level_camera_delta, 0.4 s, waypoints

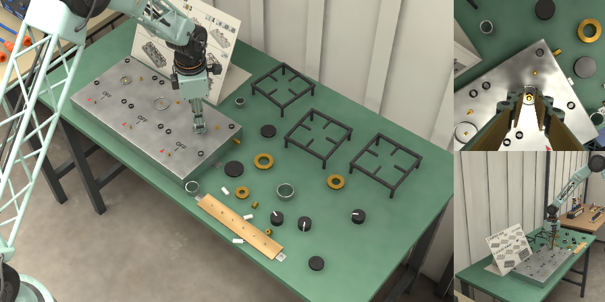R -172 1348 1213, 0 100 0, 15 0 -99, 25. Camera 1435, -5 78 63, 100 6 0

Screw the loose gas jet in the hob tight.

R500500500500500500475
